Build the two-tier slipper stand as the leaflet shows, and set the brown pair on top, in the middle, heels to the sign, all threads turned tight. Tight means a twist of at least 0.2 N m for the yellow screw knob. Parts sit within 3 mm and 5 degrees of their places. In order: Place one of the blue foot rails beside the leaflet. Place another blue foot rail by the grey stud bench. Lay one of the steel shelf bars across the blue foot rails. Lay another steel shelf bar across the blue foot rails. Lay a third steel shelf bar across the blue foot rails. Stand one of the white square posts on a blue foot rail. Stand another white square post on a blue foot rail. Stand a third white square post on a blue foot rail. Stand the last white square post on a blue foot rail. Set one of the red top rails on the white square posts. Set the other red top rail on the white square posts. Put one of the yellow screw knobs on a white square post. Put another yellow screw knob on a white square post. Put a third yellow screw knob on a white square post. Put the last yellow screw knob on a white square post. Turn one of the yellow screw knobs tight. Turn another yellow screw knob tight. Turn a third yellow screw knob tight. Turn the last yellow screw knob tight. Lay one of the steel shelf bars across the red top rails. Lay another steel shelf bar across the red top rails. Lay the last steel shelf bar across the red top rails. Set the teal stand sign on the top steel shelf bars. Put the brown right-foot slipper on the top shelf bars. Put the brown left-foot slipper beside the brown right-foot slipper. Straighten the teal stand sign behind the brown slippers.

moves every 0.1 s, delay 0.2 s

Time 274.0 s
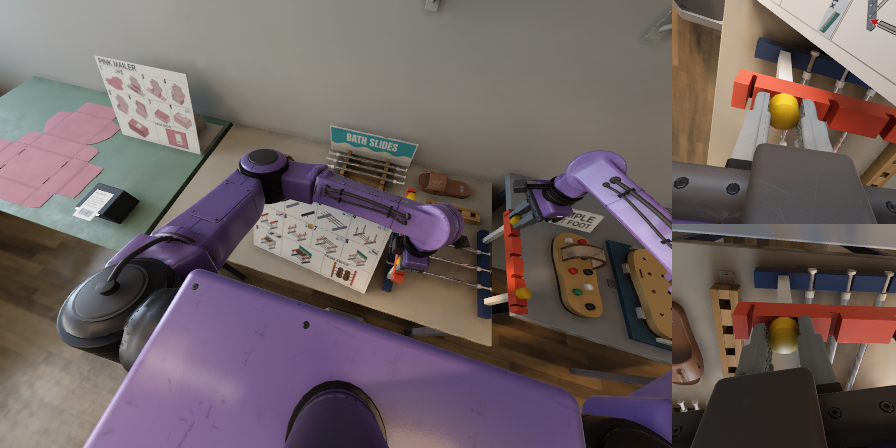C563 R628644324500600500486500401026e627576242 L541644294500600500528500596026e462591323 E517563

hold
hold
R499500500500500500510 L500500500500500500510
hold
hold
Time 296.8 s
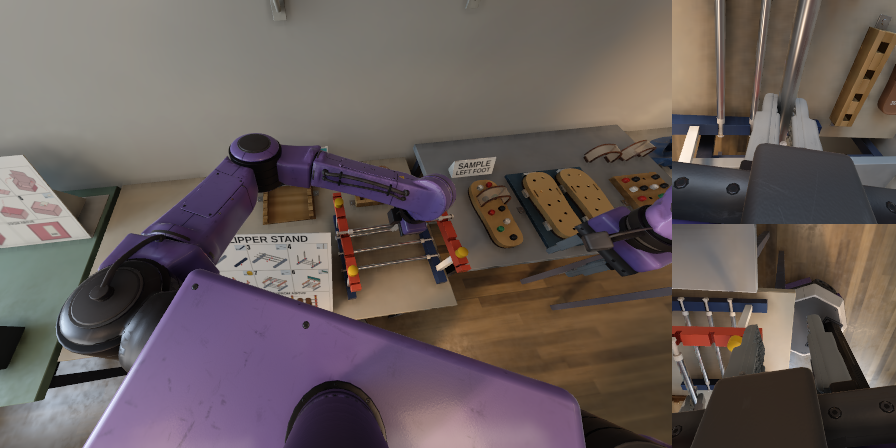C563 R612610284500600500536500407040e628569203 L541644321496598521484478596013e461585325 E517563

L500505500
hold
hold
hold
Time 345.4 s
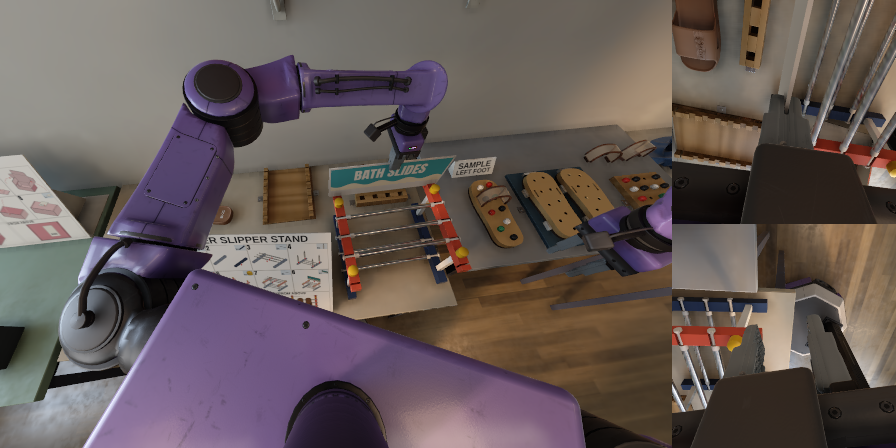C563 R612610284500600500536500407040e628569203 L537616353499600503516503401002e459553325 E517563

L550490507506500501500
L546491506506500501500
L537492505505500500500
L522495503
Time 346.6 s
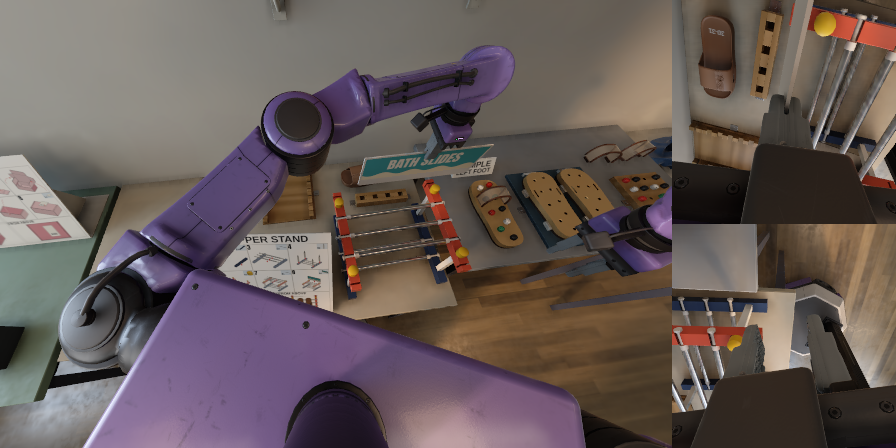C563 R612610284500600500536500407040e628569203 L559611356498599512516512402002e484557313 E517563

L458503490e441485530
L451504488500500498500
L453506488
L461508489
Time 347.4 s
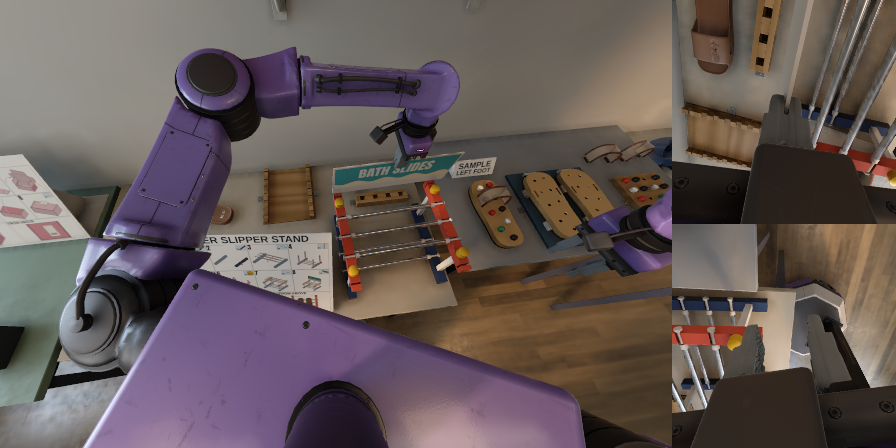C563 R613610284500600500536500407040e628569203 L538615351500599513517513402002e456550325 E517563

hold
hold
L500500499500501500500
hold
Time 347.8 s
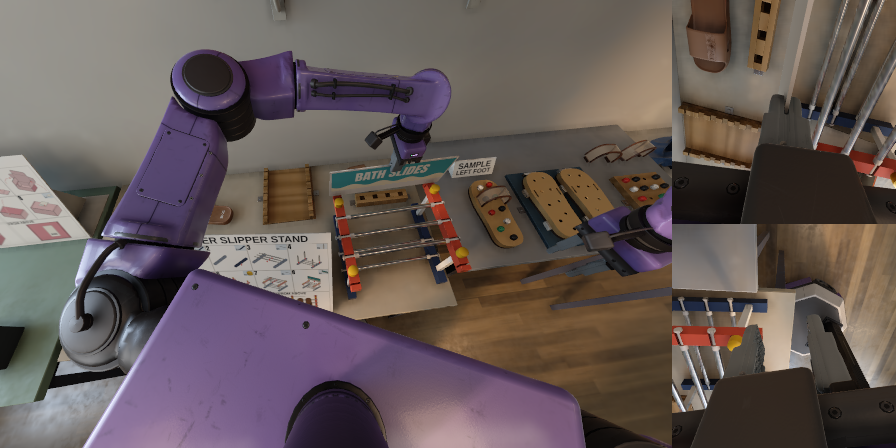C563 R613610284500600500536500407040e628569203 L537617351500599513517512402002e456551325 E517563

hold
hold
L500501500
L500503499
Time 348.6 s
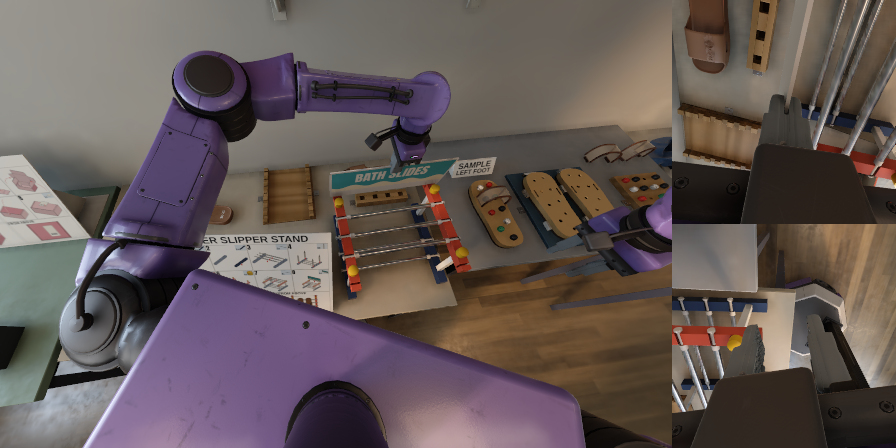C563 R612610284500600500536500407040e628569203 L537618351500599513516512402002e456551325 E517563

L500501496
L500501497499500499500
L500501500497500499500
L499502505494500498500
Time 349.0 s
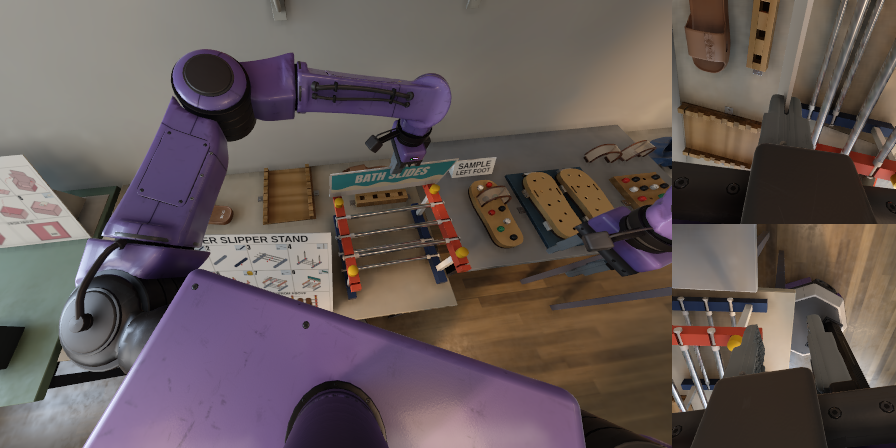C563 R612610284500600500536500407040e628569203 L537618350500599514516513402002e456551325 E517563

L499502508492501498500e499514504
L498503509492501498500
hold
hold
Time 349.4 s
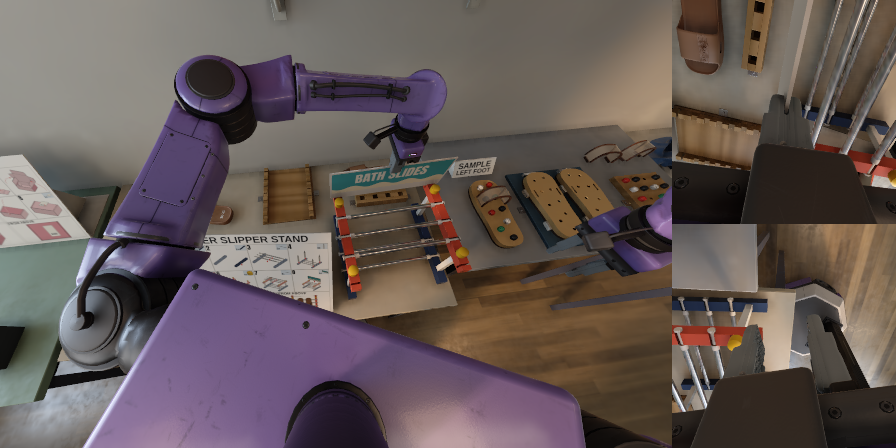C563 R612610284500600500536500407040e628569203 L537619352502600506516506401002e456554326 E517563

hold
hold
L500504501499500500500
L500508502498500500500
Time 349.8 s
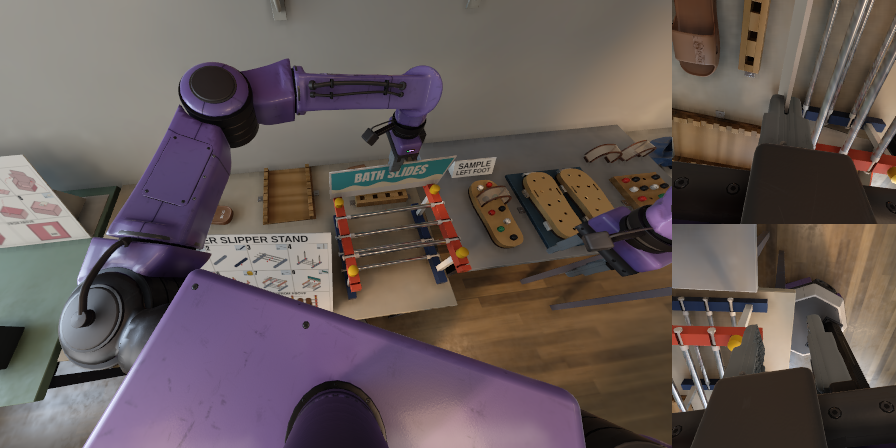C563 R612610284500600500536500407040e628569203 L537619353502600504516504401002e455555326 E517563

L500511502497501500500
L499511502
hold
L500503500499500500500
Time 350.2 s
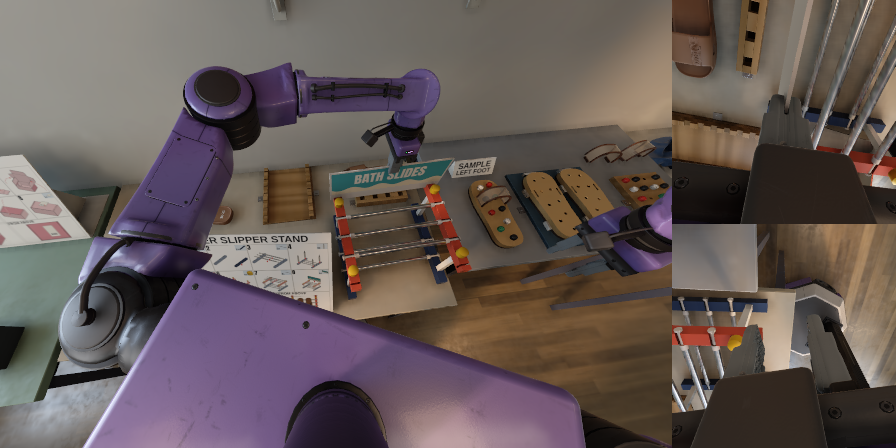C563 R612610284500600500536500407040e628569203 L537623353503600501516501401002e456557327 E517563

L500502500
hold
hold
L500502500500500501515
hold
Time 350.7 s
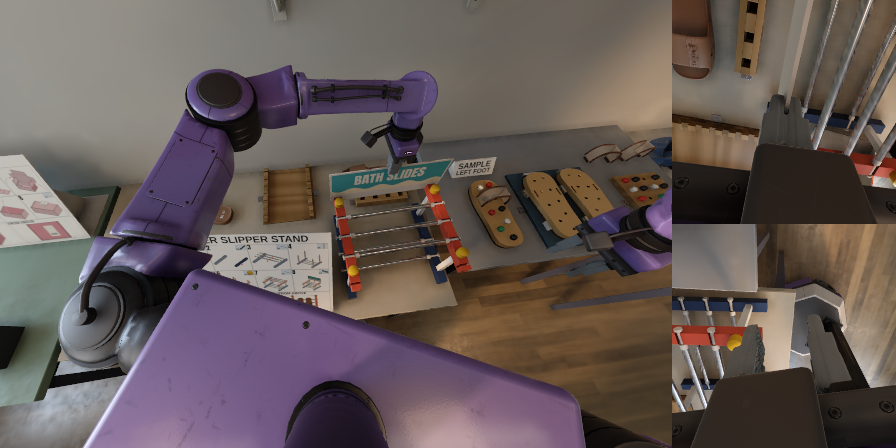C563 R613610284500600500536500407040e628569203 L537623354503600501516500401002e456557327 E517563

hold
hold
L499498500
L499488500
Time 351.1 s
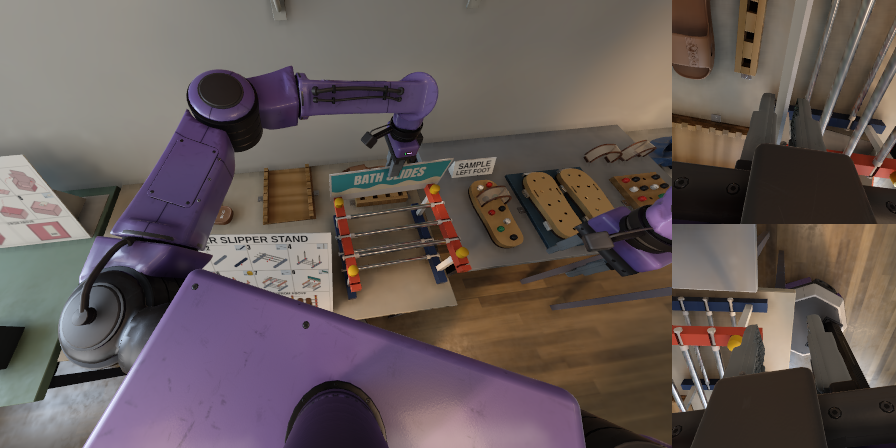C563 R612610284500600500536500407040e628569203 L537623354502600501516501401017e456558327 E517563

L499477499500499500500
L500470494500493500500
L501470487500487500500e497481496
L503478478500481500500
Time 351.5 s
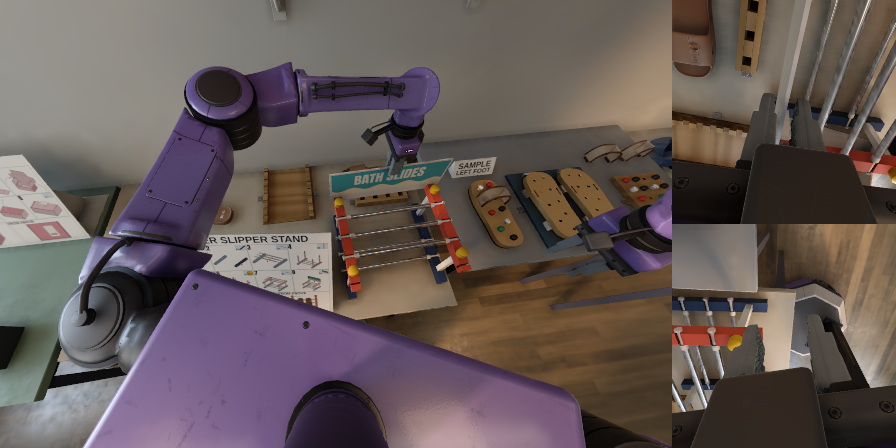C563 R612610284500600500536500407040e628569203 L537619353502600501517501402017e456554326 E517563

L504486471499478500500
L504494467499476500500
L505498466499476501505
L505501466499476501500e504485493
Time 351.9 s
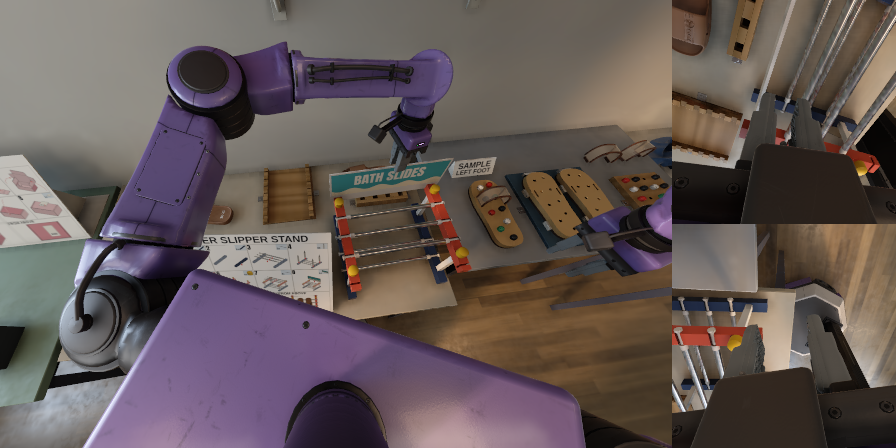C563 R612610284500600500536500407040e628569203 L538611345502600501542500409017e455547324 E517563

L505502466500476501500e505486493
L505503466500476500500
L505504466499476500500
L505505466499476500500
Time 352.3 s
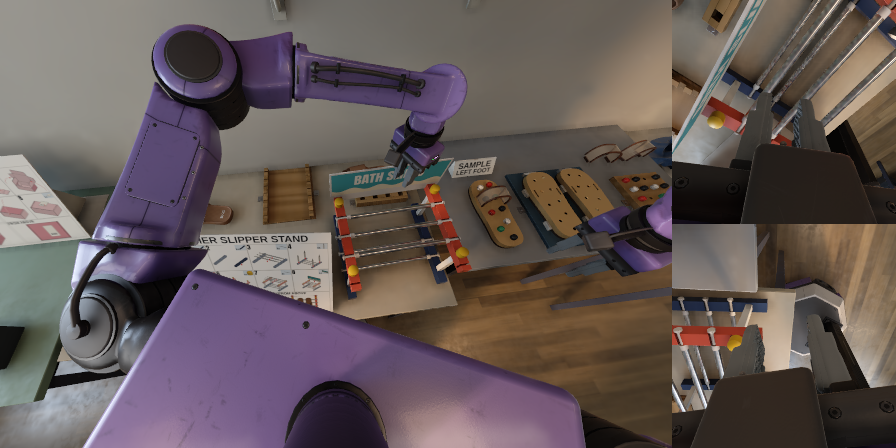C563 R612610284500600500536500407040e628569203 L539612334501600502563501423022e457542322 E517563

L505505466499476500500
L505505466499475500500e510486490
L506506466499475500500e511487489
L505507466499476500500e512488488
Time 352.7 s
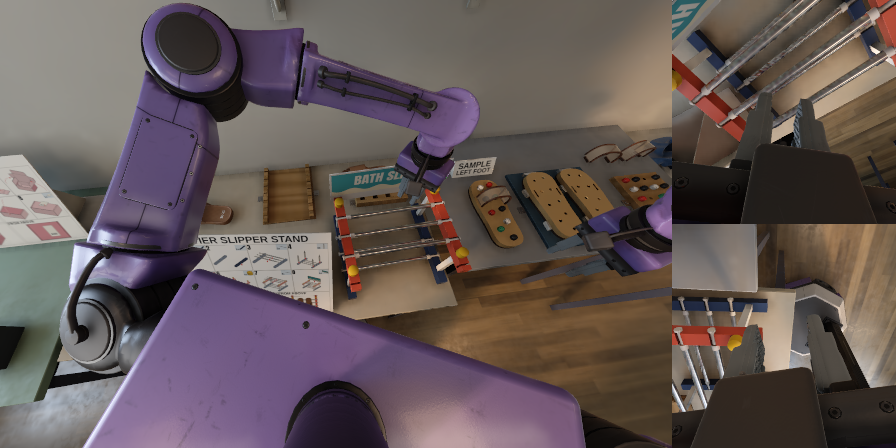C563 R612610284500600500536500407040e628569203 L541613323501600501583500444022e460536318 E517563

L505507466500476500500e513487487
L505507467500476500500
L505507466499476500500
L505508466499476500500
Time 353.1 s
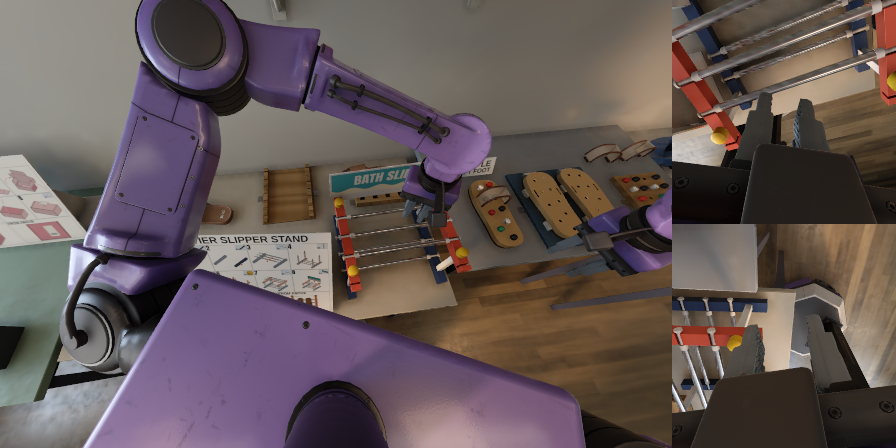C563 R612610284500600500536500407040e628569203 L543616310500600501597500474022e465532314 E517563

L505508467499476500500
L505508467499476500500e516490482
L505508469500478500500e515491483
L504505478500484500500
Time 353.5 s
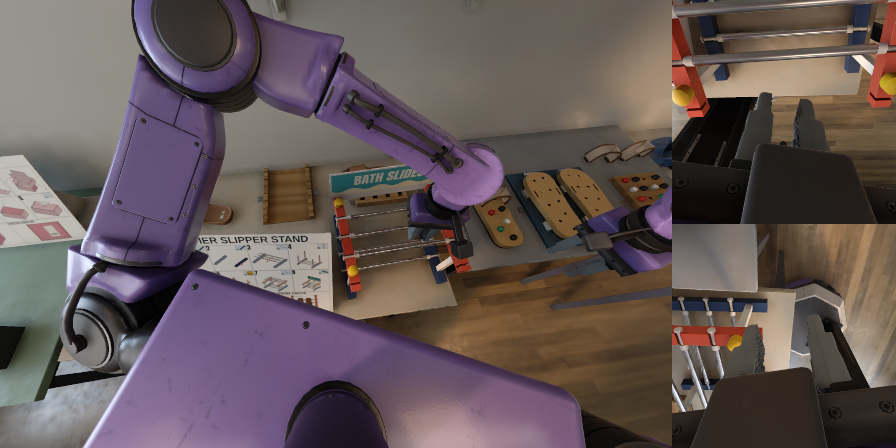C563 R612610284500600500536500407040e628569203 L545619299500600500600500499022e470527307 E517563

hold
hold
hold
hold
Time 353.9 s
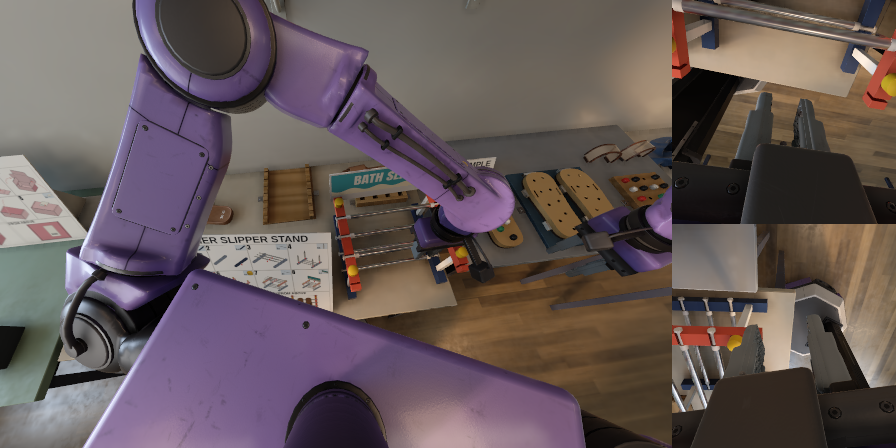C563 R612610284500600500536500407040e628569203 L546620293500600501599500516022e473526304 E517563

R493503507500493500504 L498488500
R486506514500485500500 L495474500
R480509521500479500500 L487459503
R477511524500477500500 L477451507e464480499
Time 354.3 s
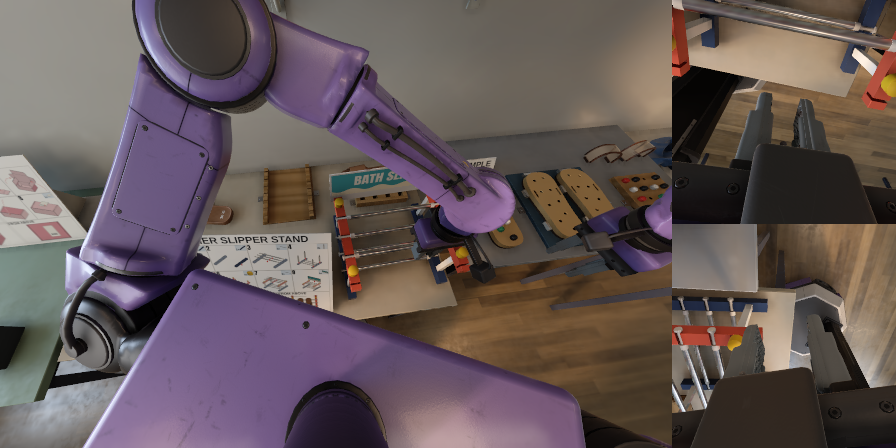C563 R610611286500600500542500409044e629569205 L546617293500600500599500516022e471524304 E517563

R476511525500476500500 L463451510e452480501
R476512524500476500500 L452457512e443482502
R477512524500476500500 L443466514e436485502
R477513524501476500500 L438474515e433490501
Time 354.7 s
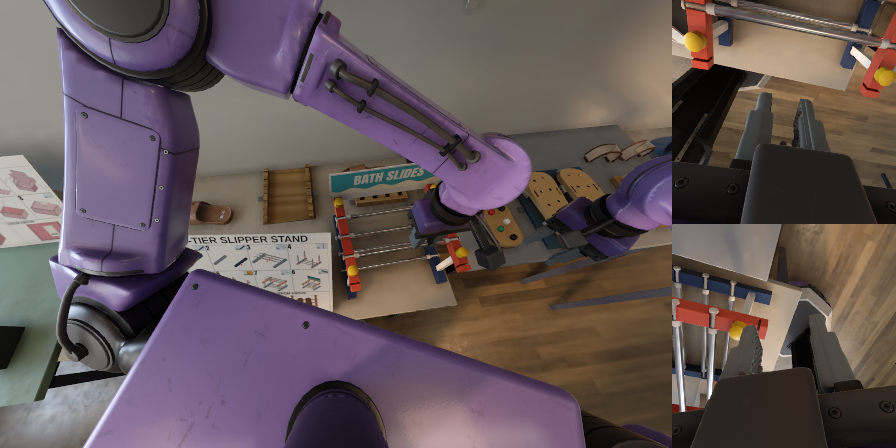C563 R604614293500600500563500422044e630568216 L537602295500600500599500516022e456517303 E517563

R477513524501476500500 L434481516e430496499
R477513524501476500500 L433487516e429503497
R478514523500476500500 L432493517e429509495
R478514523500476500500 L431497517e429515492
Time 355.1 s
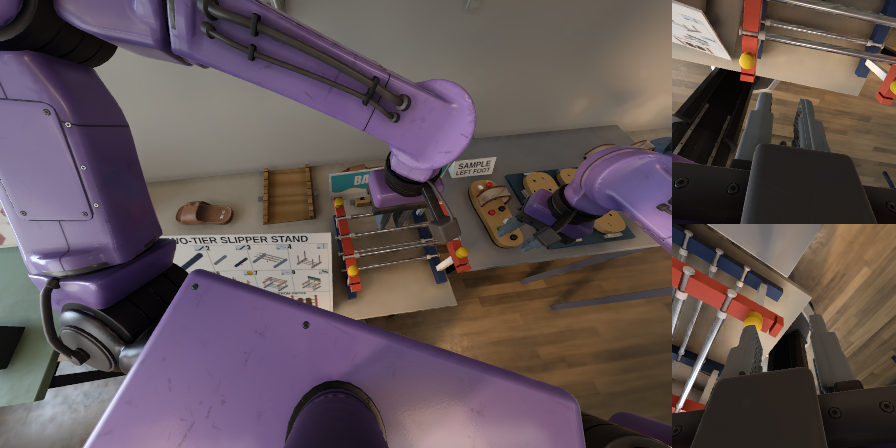C563 R596619302500600500583500443044e630569227 L517594300501600501599499516022e433515303 E517563

R479516523500476500500 L431500517e429521489
R478517522501476500500 L431502517e430528486
R479518521501476500500 L431504517e431536483
R480519521501476500500 L431506516e433548483
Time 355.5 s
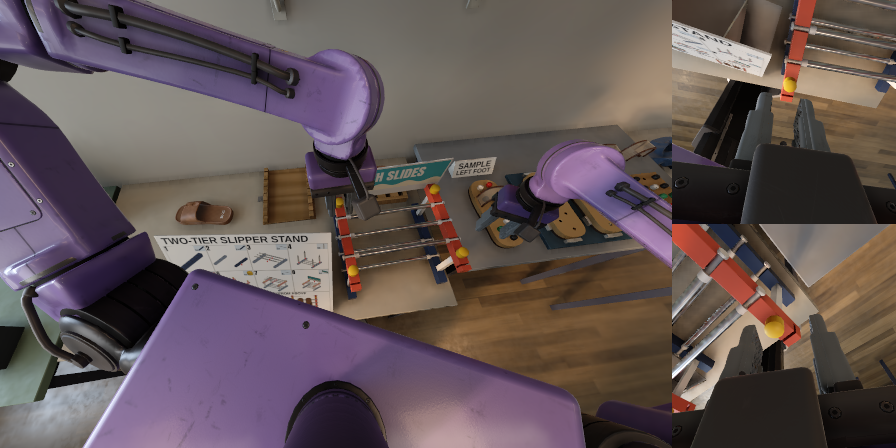C563 R589624310500600499595500469044e629571237 L494592306501600500599499516022e408521300 E517563

R482522519500476500500 L432508516e435564485
R484524518500477500500 L432509516e441575483
R488528513500480500500 L432511517e449580477
R492529508501485500500 L432513517e459583471
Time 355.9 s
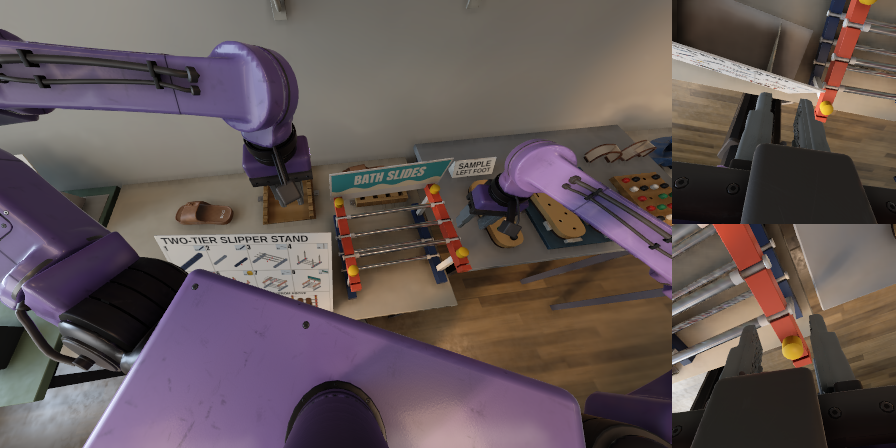C563 R582631317500600500600500498044e626574246 L470594311501600500599499516022e385541295 E517563

R497522503501491500500 L433513516
L433514516
L433515516e487564459
L433516517e490550455
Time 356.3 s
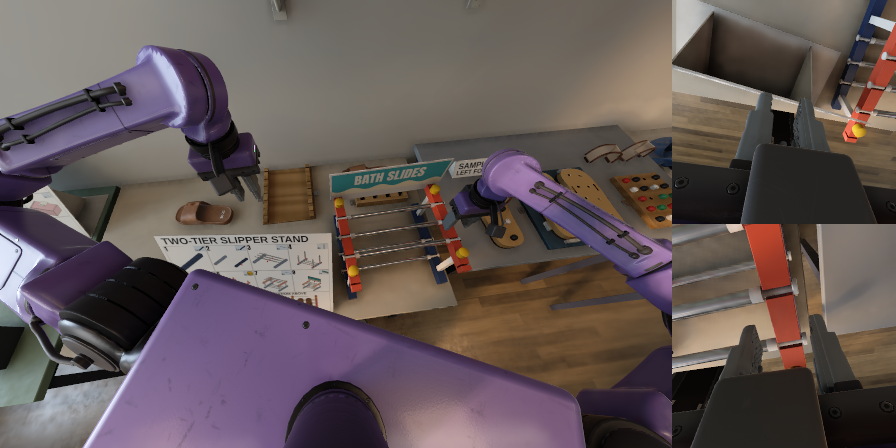C563 R580640319500600500599500515044e624578249 L448597317501600500599499516022e372570283 E517563

R500500500 L432517517e493534454
L432517516e495522456
L434517515e497514461
L440516514e498507469
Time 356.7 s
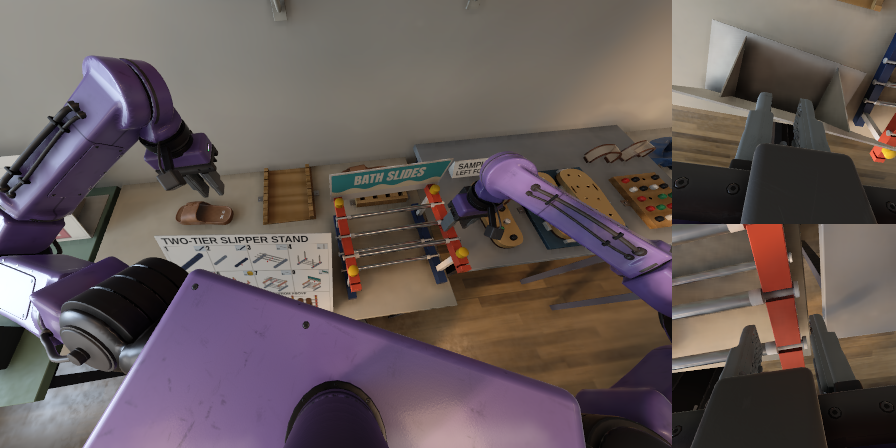C563 R580640320500600500599500515044e624578249 L425603323502600500599498516022e370585268 E517563

L459511509
L478506505
hold
hold
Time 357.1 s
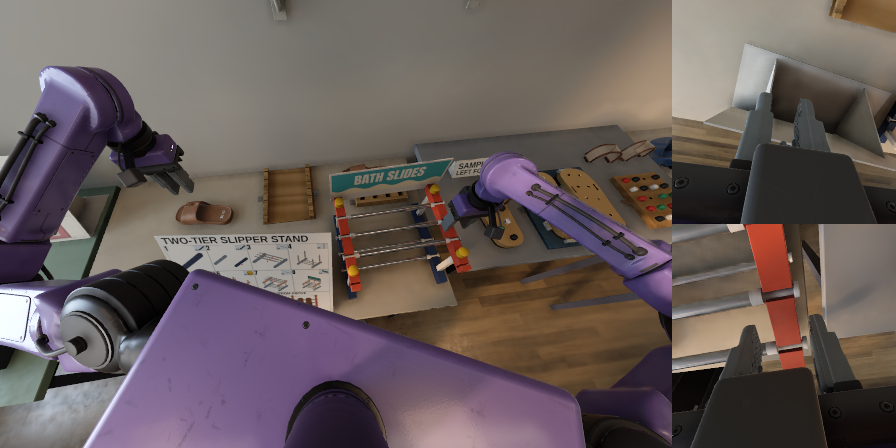C563 R580640320500600500599500515044e625578249 L407607327501600500599499516022e370587260 E517563

hold
hold
R500512499
R500523498
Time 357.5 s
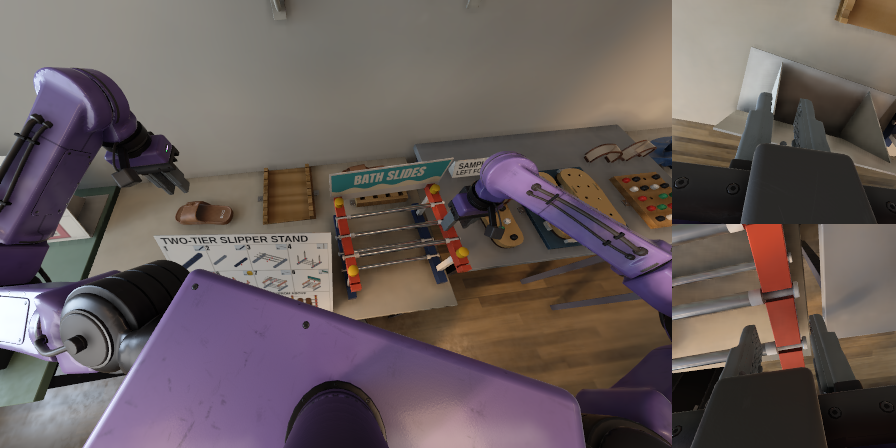C563 R580640320500600500599500515044e624578249 L406608327500600500599500516022e369587260 E517563

R501530498
R501527498
R500518499
hold
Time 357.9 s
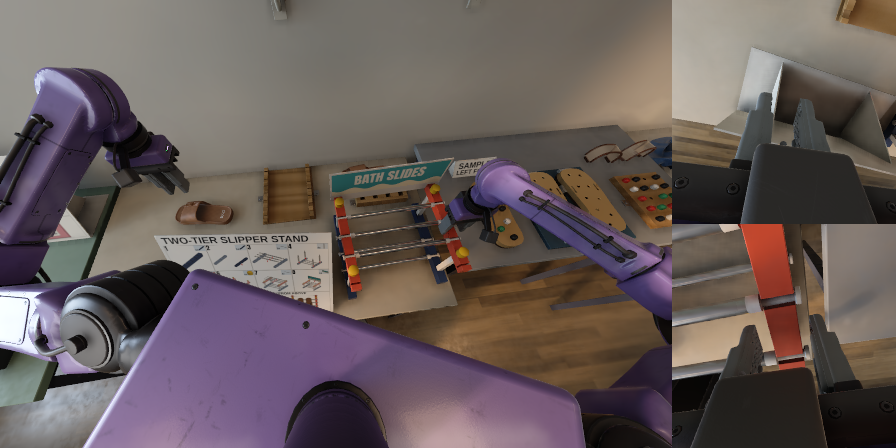C563 R580647319500600500599500515044e624581249 L406608327500600500599500516022e369587260 E517563

hold
hold
R500500500
hold
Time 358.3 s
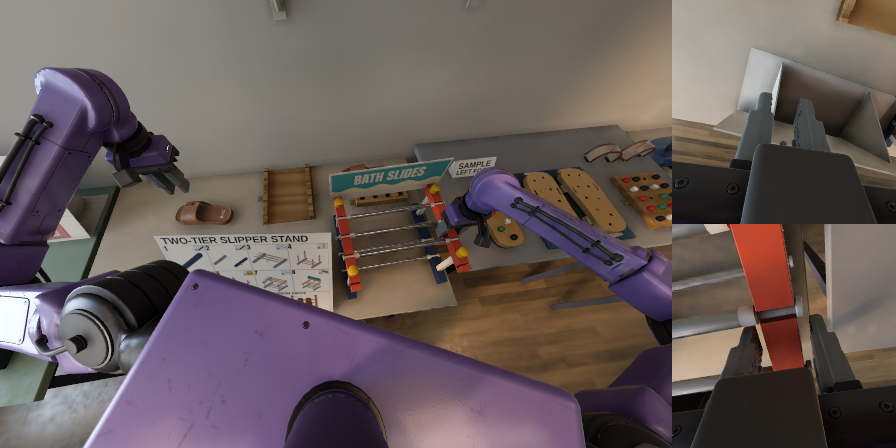C563 R580651319500600500599500515044e624582249 L406608327500600500599500516022e370587260 E517563

hold
R500500500500500500468
hold
hold
hold
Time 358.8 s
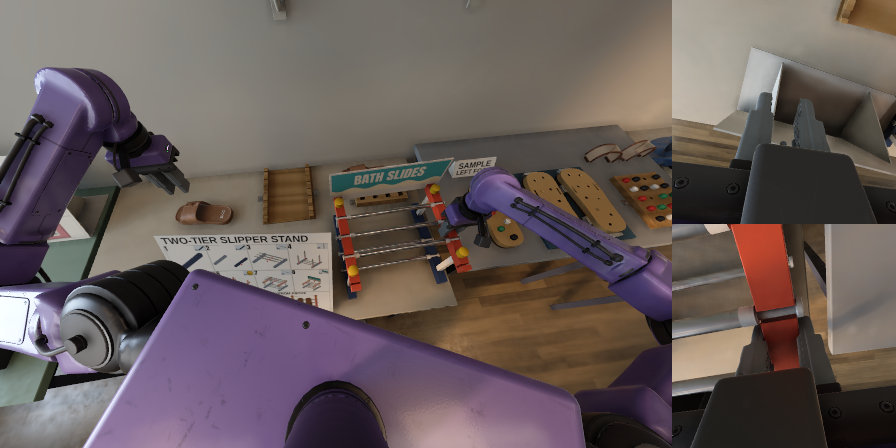C563 R580651319500600500599500515025e624582249 L406608327500600500599500516022e369587260 E517563

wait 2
R500500498
R501500496e501503496
R501500495
hold
R500500498
hold
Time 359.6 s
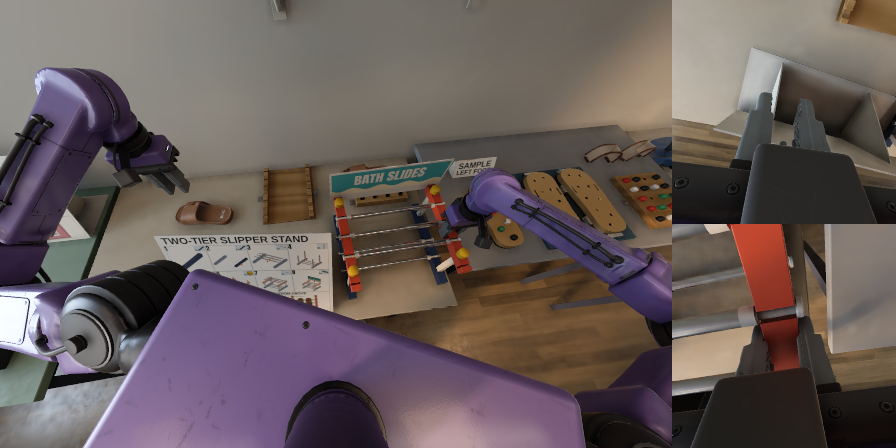C563 R580651318500600500599500515025e624582248 L406608327500600500599500516022e369587260 E517563

hold
R500500500500499500500
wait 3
R499500500
hold
hold
R499500501500498500500
hold
hold
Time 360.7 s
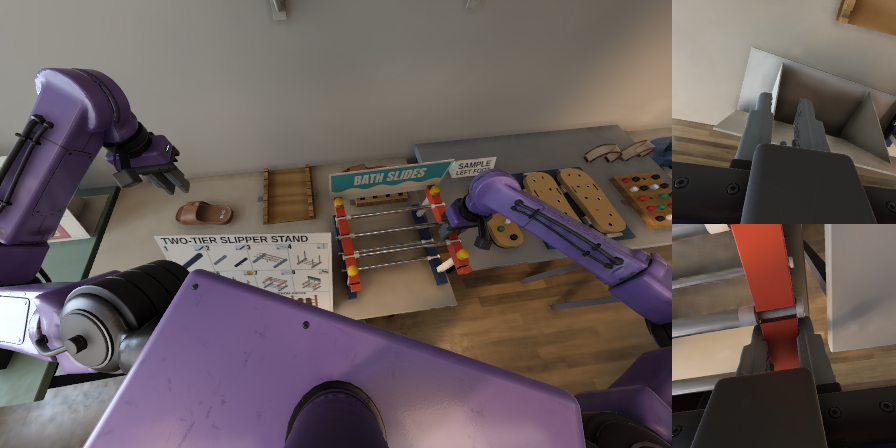C563 R580651318501600500599499516025e624582248 L406608327500600500599500516022e369587260 E517563

hold
hold
R500500502
R500500504500500501500
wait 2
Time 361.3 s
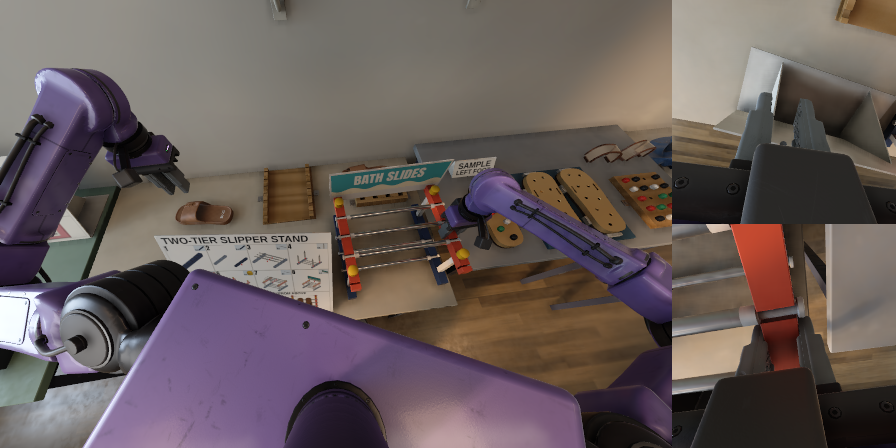C563 R580651319500600500599500517025e624582249 L406608328500600500599500516022e369587260 E517563

hold
hold
R500500501500500500517
hold
hold
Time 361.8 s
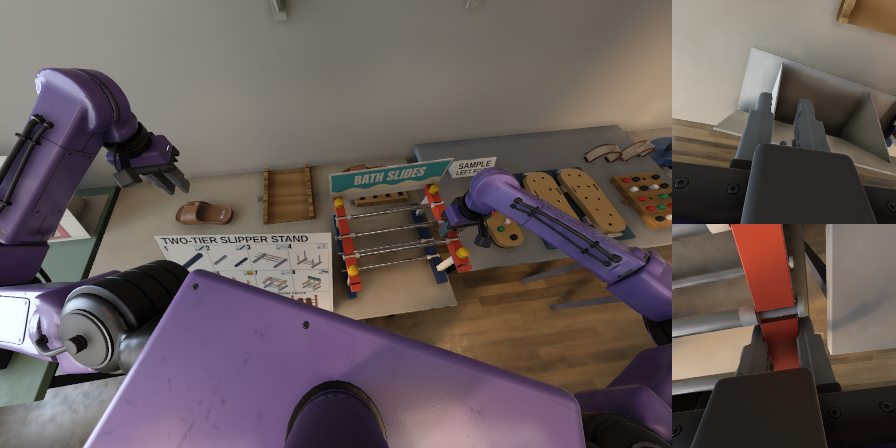C563 R580651319500600500599500517025e624582249 L406608328500600500599500516022e369587260 E517563

hold
R500494499
R500483499
R496470496
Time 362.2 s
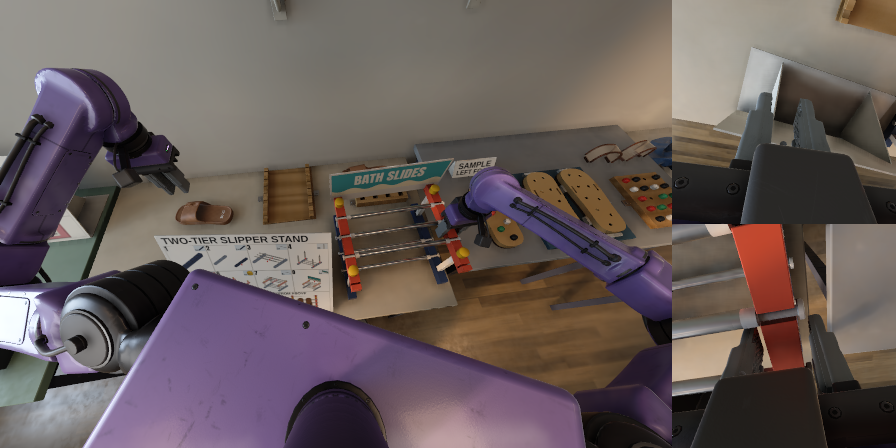C563 R580651319500600500599500517042e624582249 L406608327500600500599500516022e369587260 E517563

R489459491e503484498
R478455483e503484498
R467458474e502485499
R459464467
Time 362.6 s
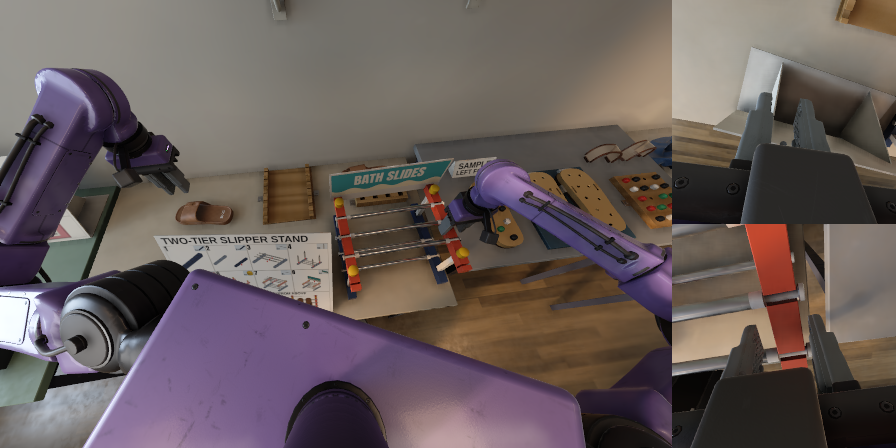C563 R576638316500600501599500517042e625577248 L406608327500600500599500516022e369587260 E517563

R454469462499501500500
R452473460499501500480
R450477460e495486514
R453480462
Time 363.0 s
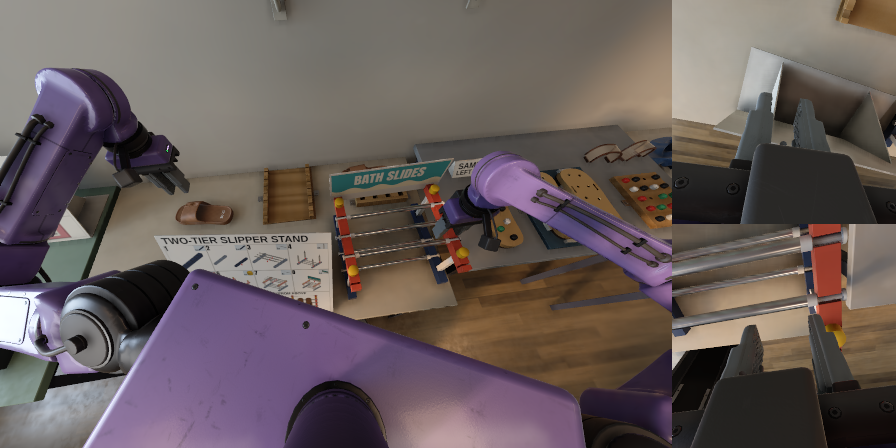C563 R562627305500600501599500516041e625571249 L406608327500600500599500516022e369587260 E517563

R459484467
R470489475
hold
R493498494
